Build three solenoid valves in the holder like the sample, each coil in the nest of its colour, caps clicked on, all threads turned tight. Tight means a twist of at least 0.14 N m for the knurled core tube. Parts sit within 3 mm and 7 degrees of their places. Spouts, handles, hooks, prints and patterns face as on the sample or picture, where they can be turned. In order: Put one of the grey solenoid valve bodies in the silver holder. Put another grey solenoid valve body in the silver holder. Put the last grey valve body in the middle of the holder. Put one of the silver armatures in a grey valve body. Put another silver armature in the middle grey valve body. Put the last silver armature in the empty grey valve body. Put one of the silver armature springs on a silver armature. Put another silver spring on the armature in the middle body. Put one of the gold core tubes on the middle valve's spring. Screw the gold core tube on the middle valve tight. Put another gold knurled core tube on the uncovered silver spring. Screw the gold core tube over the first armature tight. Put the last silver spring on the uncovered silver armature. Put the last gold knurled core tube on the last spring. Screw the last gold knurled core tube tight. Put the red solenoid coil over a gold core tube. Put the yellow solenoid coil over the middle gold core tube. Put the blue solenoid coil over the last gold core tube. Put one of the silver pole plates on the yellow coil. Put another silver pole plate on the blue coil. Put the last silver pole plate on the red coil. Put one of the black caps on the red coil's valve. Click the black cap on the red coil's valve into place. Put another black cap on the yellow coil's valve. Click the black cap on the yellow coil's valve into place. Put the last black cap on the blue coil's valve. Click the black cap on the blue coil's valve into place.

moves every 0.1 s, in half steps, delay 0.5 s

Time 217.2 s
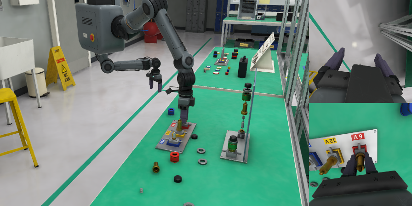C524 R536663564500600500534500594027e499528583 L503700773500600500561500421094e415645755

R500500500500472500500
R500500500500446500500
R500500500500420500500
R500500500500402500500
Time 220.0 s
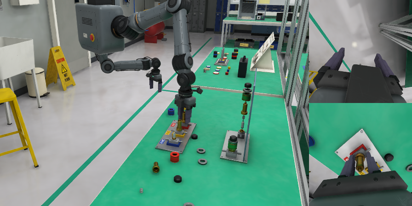C524 R536663563500600500575500434036e528530607 L503700773500600500561500421094e415645755

R500500500500462500500
hold
R500500500500498500500
R500500500500500500464
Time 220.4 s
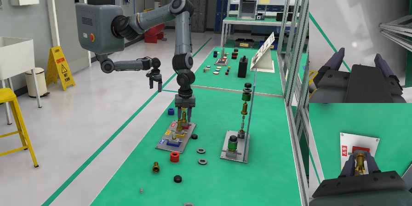C524 R536663564500600500600500506036e533534612 L503700773500600500561500421094e415645755

hold
hold
hold
hold
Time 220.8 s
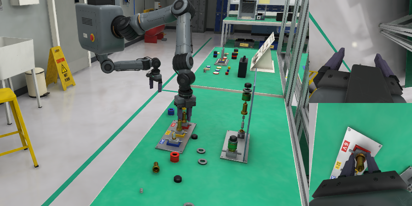C524 R536663564500600500595500530036e535536614 L503700773500600500561500421094e415645755

hold
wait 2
R500500500500528500500
R500500500500558500500
R500500500500582500500
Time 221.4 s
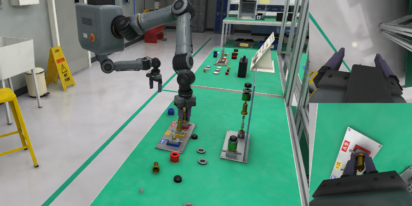C524 R536663564500600500595500530027e535536614 L503700773500600500561500421094e415645755

R500500500500598500500
R500500500500604500500
R500500500500606500500e481486481
R500500500500606500500
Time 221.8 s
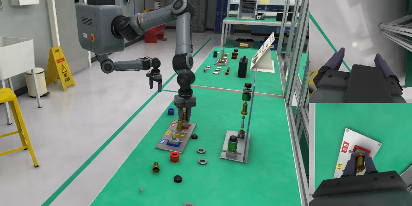C524 R536663564500600500599500516027e534536613 L503700773500600500561500421094e415645755

R500500500500608500500
R500500500500608500500
R500500500500606500500
R500500500500606500500
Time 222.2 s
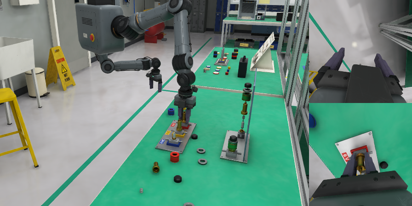C524 R536663564500600500584500445027e530532609 L503700773500600500561500421094e415645755

R500500500500608500500
R500500500500608500500e480494483
R500500500500606500500
R500500500500606500500
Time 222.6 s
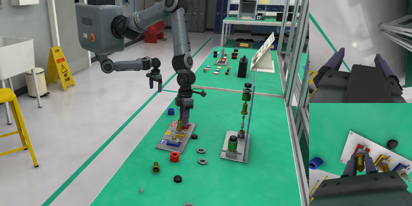C524 R536663564500600500517500402027e525529604 L503700773500600500561500421094e415645755

R500500500500606500500
R500500500500608500500
R500500500500608500500
R500500500500606500500
